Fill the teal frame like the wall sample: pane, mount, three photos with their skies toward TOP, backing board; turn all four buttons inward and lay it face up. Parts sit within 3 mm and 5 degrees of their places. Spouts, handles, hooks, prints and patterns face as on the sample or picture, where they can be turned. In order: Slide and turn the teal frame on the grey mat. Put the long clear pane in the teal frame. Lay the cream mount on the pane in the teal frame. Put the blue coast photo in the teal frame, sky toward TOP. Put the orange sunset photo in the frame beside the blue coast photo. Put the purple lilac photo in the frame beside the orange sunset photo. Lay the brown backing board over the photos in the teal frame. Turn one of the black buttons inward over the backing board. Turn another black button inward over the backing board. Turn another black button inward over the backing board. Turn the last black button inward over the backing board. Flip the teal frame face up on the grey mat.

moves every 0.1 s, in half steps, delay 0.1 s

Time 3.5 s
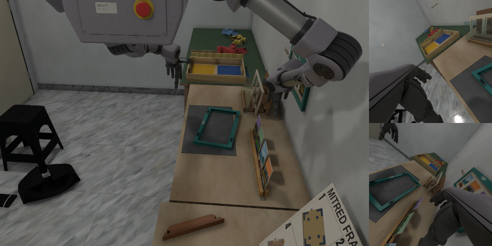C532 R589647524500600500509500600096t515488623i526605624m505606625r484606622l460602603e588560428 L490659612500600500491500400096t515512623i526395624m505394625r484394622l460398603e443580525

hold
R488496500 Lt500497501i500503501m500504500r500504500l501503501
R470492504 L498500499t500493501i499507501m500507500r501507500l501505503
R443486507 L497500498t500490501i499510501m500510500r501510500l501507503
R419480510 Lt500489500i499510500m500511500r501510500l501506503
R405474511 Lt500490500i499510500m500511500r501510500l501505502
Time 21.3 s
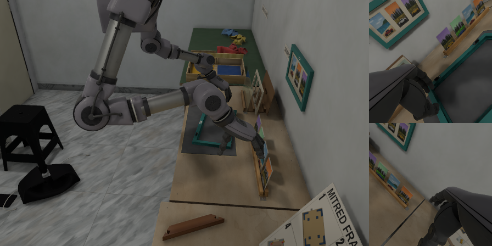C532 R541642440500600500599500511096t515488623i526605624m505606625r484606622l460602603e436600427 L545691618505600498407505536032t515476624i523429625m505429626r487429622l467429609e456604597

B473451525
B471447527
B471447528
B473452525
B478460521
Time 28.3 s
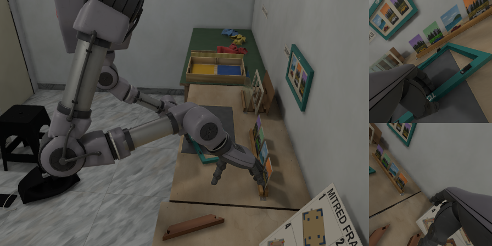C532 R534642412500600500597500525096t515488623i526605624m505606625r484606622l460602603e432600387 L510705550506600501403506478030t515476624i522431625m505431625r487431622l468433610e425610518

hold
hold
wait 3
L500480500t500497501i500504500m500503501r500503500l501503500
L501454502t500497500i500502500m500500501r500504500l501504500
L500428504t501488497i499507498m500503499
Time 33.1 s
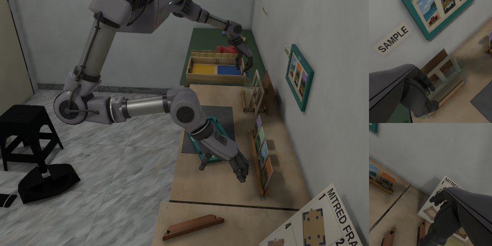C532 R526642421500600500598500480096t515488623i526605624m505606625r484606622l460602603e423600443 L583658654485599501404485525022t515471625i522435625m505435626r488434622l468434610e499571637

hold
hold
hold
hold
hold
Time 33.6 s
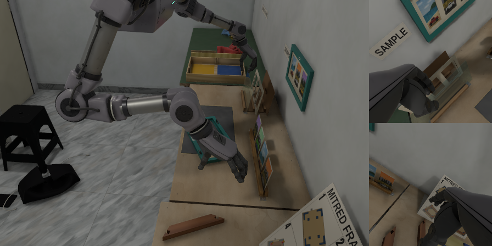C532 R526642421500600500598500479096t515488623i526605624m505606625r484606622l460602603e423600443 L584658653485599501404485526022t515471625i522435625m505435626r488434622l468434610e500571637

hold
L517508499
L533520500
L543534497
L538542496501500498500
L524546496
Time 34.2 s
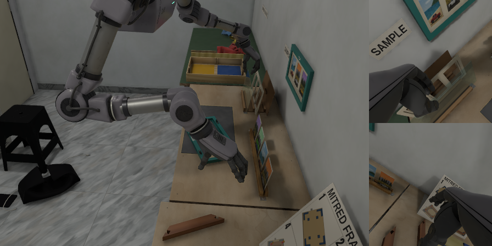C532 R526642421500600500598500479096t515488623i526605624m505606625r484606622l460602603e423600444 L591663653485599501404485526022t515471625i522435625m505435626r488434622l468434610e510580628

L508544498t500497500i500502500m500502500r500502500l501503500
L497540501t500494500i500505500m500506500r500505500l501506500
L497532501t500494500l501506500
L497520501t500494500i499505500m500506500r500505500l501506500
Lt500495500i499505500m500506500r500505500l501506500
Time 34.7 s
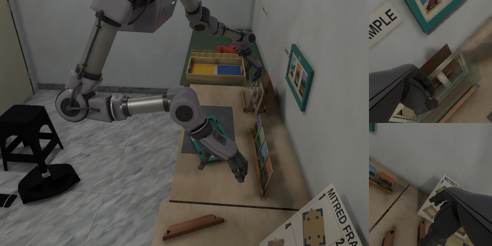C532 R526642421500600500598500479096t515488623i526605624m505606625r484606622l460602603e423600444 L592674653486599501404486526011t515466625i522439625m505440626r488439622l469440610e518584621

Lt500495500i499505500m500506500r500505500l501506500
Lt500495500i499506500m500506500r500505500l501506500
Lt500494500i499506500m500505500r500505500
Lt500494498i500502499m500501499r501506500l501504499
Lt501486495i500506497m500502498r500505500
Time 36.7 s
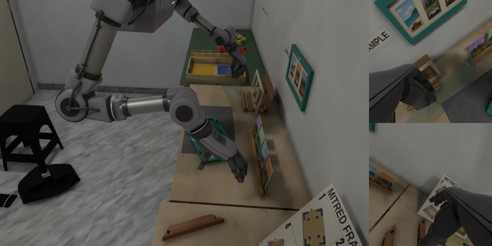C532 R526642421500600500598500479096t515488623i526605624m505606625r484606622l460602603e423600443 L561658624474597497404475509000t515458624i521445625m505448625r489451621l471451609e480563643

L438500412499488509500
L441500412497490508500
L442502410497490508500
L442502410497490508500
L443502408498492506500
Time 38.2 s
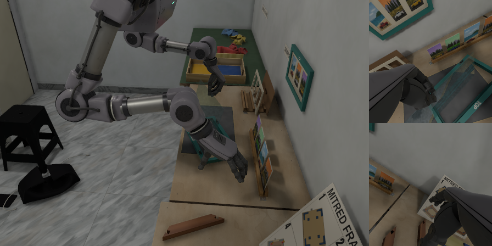C532 R526642421500600500598500479096t515488623i526605624m505606625r484606622l460602603e423600444 L530659578464593490407463493000t515458624i521445625m505448625r489451621l471451609e445594595

B500490500
L501500498 B501475500
B502461499
B502453498
B502458499
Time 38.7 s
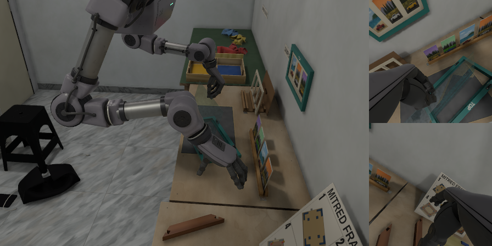C532 R524642409500600500598500479096t515488623i526605624m505606625r484606622l460602603e421600430 L528659566464593490407463493000t515458624i521445625m505448625r489451621l471451609e443594581

B501470499
B500488500
hold
hold
hold
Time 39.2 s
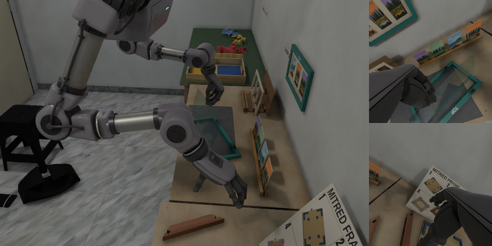C532 R522642399500600500598500479096t515488623i526605624m505606625r484606622l460602603e419600422 L527659556464593490407463493000t515458624i521445625m505448625r489451621l471451609e442594574

hold
hold
L502500501
L503512502
L504526505
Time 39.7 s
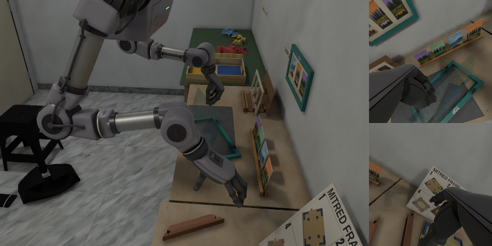C532 R522642399500600500598500479096t515488623i526605624m505606625r484606622l460602603e419600422 L527659556464593490407463493000t515458624i521445625m505448625r489451621l471451609e442594574

L502528504
L501526503
L500522500
L501516498
L501510498
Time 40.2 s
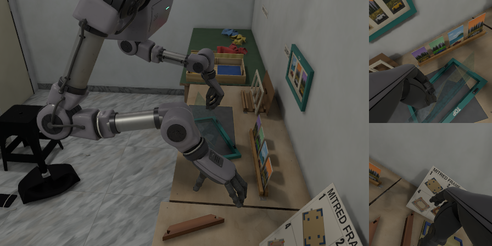C532 R522642399500600500598500479096t515488623i526605624m505606625r484606622l460602603e419600422 L527666557463593490408463493000t515458624i521445625m505448625r489451621l471451609e443596572

L502504501
hold
hold
L500500500
hold
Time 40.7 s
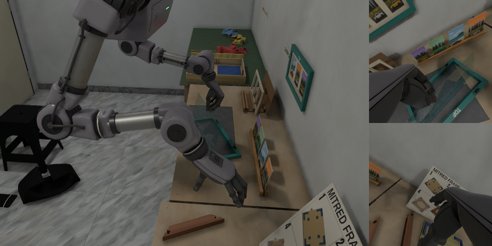C532 R522642399500600500598500479096t515488623i526605624m505606625r484606622l460602603e419600422 L527667557464593490407463493000t515458624i521445625m505448625r489451621l471451609e443596571

hold
L500498500
L498498499
L489502495
L481508493502502501500
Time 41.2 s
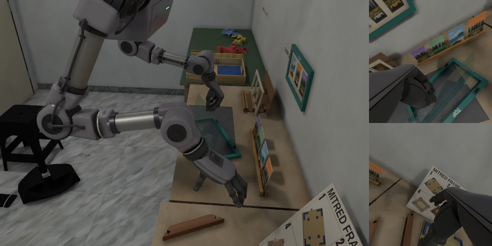C532 R522642399500600500598500479096t515488623i526605624m505606625r484606622l460602603e419600422 L527667557464593490407463493000t515458624i521445625m505448625r489451621l471451609e442596571

L476512489503504502500
L478512490
L484514495502502501500
L492514497
L500508493
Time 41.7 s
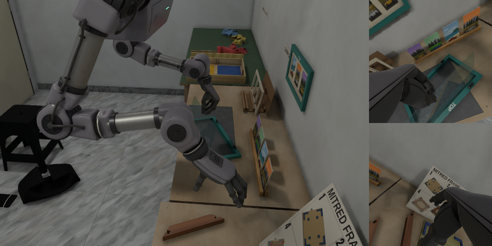C532 R522642399500600500598500479096t515488623i526605624m505606625r484606622l460602603e419600422 L521671555462592493408462494000t515458624i521445625m505448625r489451621l471451609e439596565

L501504491
L499508497497500498500
L496512507494500498500
L491510511494500498500
L491504506
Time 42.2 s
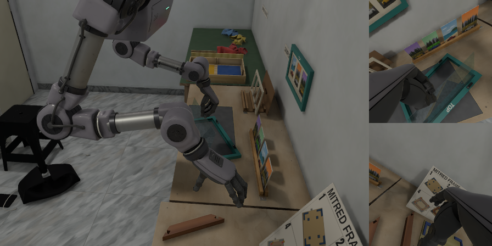C532 R522642399500600500598500479096t515488623i526605624m505606625r484606622l460602603e419600422 L521674554463592490407463495000t515458624i521445625m505448625r489451621l471451609e439595566

L494502501
L500504500t502483494i499510497m500505498r500501499
L505504503t501494498i500503499m500502499r500501500
L508502505t500500499i500499500m500499500r500499500
L508502505t500501500l500499500
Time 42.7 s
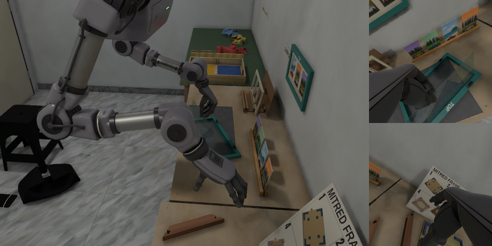C532 R522642399500600500598500479096t515488623i526605624m505606625r484606622l460602603e419600422 L521675555464593489407463496000t516459625i521445626m505448625r489451621l471451609e439595568

L510502506i500499500m500499500r500499500l500498500
L513502506t500501500m500499500r500498500
L511504505t500502500i500497500m500497500r500497500l499496500
L510504506t499507499i501493499m500493499r499492500l498493500
L510506506t499510500i501490500m500490500r499492500l498490500
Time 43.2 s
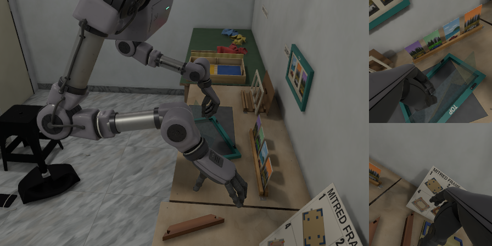C532 R522642399500600500598500479096t515488623i526605624m505606625r484606622l460602603e419600422 L524676556464593489407463496004t516462625i521441626m505445625r489448621l471447609e442596570

L516510505503494499500t500511500i501490500m500489500r499489500l497487501
L518514505505490496500t500511500i501489500m500489500r499487500
L519518503506488494500t500511500i501490500m500489500r499489500l497487500
L521524504507486493500t500512500i501490500m500489500r499485500l497487500
L522532502508486491500t500512500i501490500m500489500r498481499l497486500
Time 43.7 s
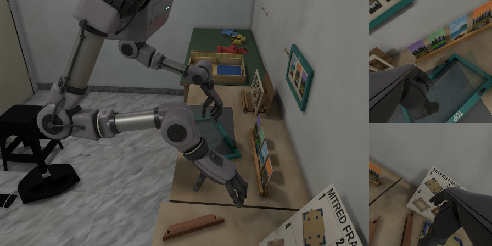C532 R522642399500600500598500479096t515488623i526605624m505606625r484606622l460602603e419600422 L528679558467594490407466488037t515478624i523425625m505427625r487429621l467429610e445599566

L521536501508488488500t500511500i501490500m500490500r498481499l498492500
L521544501510488485500t500507500i501493500m500493500r499492500l499494500
L521550501510488480500i500496500m500496500r500501501
L521552501507492481500i500498500r500505501
L517550504506496483500
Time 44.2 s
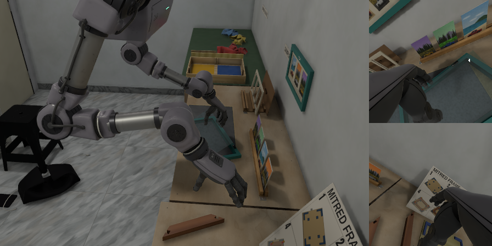C532 R522642399500600500598500479096t515488623i526605624m505606625r484606622l460602603e419600422 L534691559480598494405479475062t515491624i524412625m505414625r486412621l464416610e449603558

L514544504504500486500i500501500r500504500
L508538503503500488500i500503500m500501500
L505524503503500488500
L504510500502500489500i500503500r500503500
L504504500m500501500
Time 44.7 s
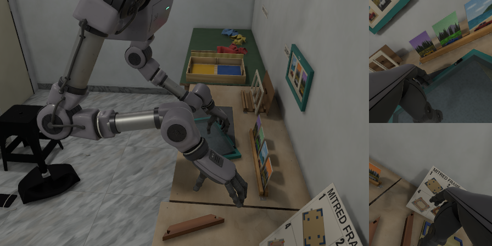C532 R522642399500600500598500479096t515488623i526605624m505606625r484606622l460602603e419600422 L538700560492600498404491474062t515491624i524414625m505414625r486415622l464416610e452604556

L504500500
L505496503m500501500r500499500
L505494503
hold
hold
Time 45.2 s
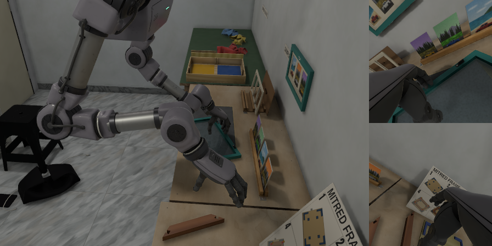C532 R522642399500600500598500479096t515488623i526605624m505606625r484606622l460602603e419600422 L539700560493600498404493474060t515491624i524416625m505416625r486416622l464416610e452604557

hold
L503480499t500497500i500503500m500504500r500503500l500502500
L503458502t500493500i499507500m500507500r501507500l501506500
L505436510t500490500i499510500m500510500r501510500l502508500
L508420522502504501500t500489500i499511500m500511500r501511500l502510500
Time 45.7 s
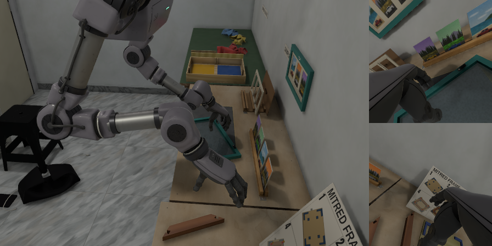C532 R522642399500600500598500479096t515488623i526605624m505606625r484606622l460602603e419600422 L540692561493600498404493474048t515485624i523422626m505422625r487423622l465422610e449603559

L515414540501508503500t500489500i499511500m500511500r501511500l502510500
L518420557498510503500t500490500i499505500m500505500r500505500l502509500
L522424569499510502500t500497500i500505500m500505500r500505500l501503500
L525430573499510502500t500497500l501503500
L529436578498512503500t500496499i500504499m500503499
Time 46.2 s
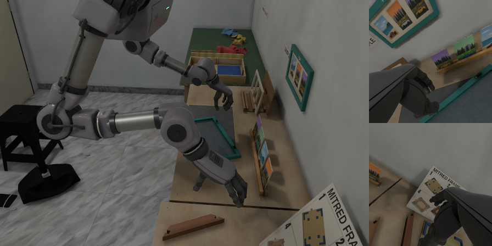C532 R522642399500600500598500479096t515488623i526605624m505606625r484606622l460602603e419600422 L545671576492600498402491482025t515474625i522434626m505434626r488434622l468432610e449593584

L534444581500512504500t500499500i500501500m500501500
L540452583501512503500t500499500
L545460586499512502500
L549472586499510502500
L555482585499510502500
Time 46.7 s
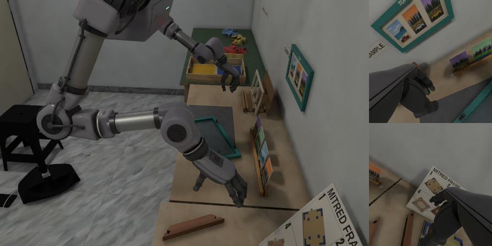C532 R522642400500600500598500479096t515488623i526605624m505606625r484606622l460602603e419600422 L555659598488599498401488493022t515472624i522435626m505435626r488435622l468434610e467569616

L559490586499510502500
L562496585501510503500
L562500585501510503500
L561502582499510502500
L559502583500508500500
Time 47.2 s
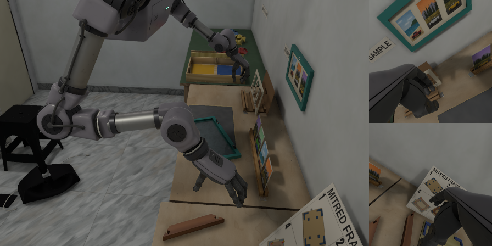C532 R522642399500600500598500479096t515488623i526605624m505606625r484606622l460602603e419600422 L572658621486599498401486502022t515472624i522435626m505435626r488435622l468434610e484565620

L555502573502508501500
L543504556501508503500
L529502536
L513500520
hold
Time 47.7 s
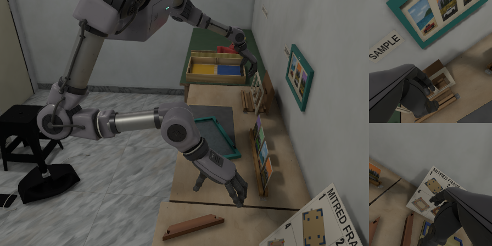C532 R522642399500600500598500479096t515488623i526605624m505606625r484606622l460602603e419600422 L582658634485599498401485507022t515472624i522435626m505435626r488435622l468434610e495572615

hold
hold
B500501499
B496508495
B490519487
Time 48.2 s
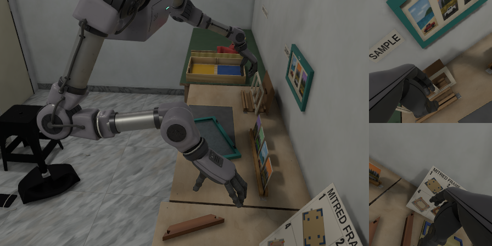C532 R521641400500600500598500478096t515488623i526605624m505606625r484606622l460602603e419600423 L582658634485599498401485508022t515472624i522435626m505435626r488435622l468434610e495572616

B483532477
B477544469
B474550465
B474552463
B475550465
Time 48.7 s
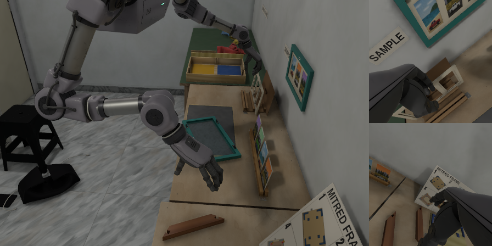C532 R504642419500600500595500468096t515488623i526605624m505606625r484606622l460602603e405600453 L591658645485599501403485518022t515472624i522435626m505435626r488435622l468434610e503572636

B478544469
B483533476
L502502496 B490519485
hold
hold
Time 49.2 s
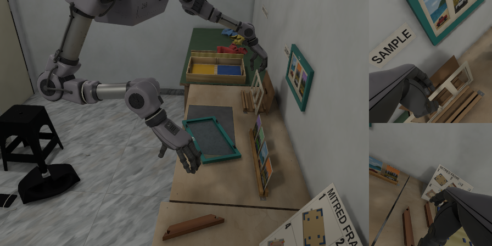C532 R495642433500600500592500460096t515488623i526605624m505606625r484606622l460602603e398600474 L598658652485599502405485526022t515472624i522435626m505435626r488435622l468434610e510572649

hold
hold
hold
hold
L516510502
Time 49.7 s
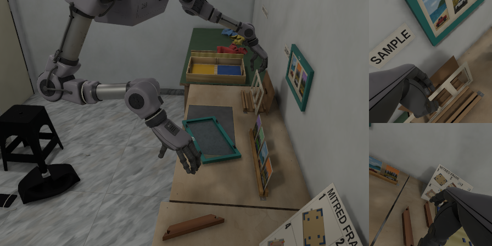C532 R495642432500600500592500461096t515488623i526605624m505606625r484606622l460602603e399600474 L598658651485599501405485526022t515472624i522435626m505435626r488435622l468434610e510572649

L531520504
L539534500
L536542501
L522546500
L507542499t500499500i500503500m500502500r500502500l501503500
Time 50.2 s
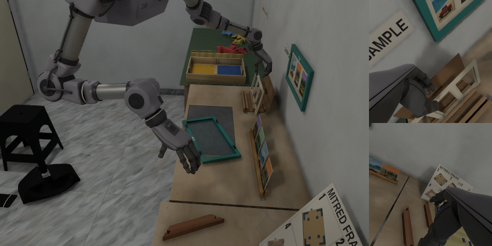C532 R495642432500600500592500461096t515488623i526605624m505606625r484606622l460602603e399600474 L606667652485599501405485526022t515472624i522435626m505435626r488435622l468434610e521581635

L497542501t500495500i499506500m500505500r500505500l501507499
L496534500m500506500r500505500
L497518501t500495500i499506500m500506500r500506500l501506500
Lt500496500i499506500m500506500r500506500l501504500
Lt500496500i499506500m500506500r500506500l501504500
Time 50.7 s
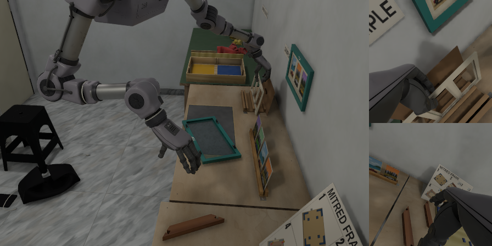C532 R495642432500600500592500461096t515488623i526605624m505606625r484606622l460602603e399600474 L606674652485599501405485526008t515466624i521443626m505443626r488442622l470442609e526584629

Lt500496500i499507500m500506500r501506500l501505500
L500500500t500499499i500503499m500501499r501506500l501505500
Lt501491497i500506497m500501498r500506500l501505500
Lt502482493i499509495m500503497
Lt503477491i499512495m500505498
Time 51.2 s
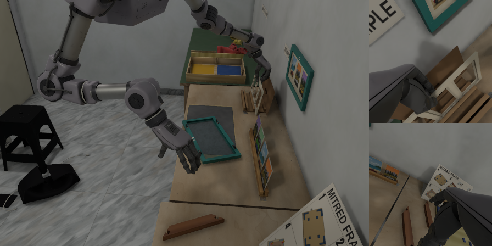C532 R495642432500600500592500461096t515488623i526605624m505606625r484606622l460602603e399600474 L605674652485599502405485526002t515463624i521446625m505447624r489450622l471449609e526584629

L502496501i499513495r500503498
L504478500t502480492r500504498
L504458501
L491438501r500504498
L474430496499496502500
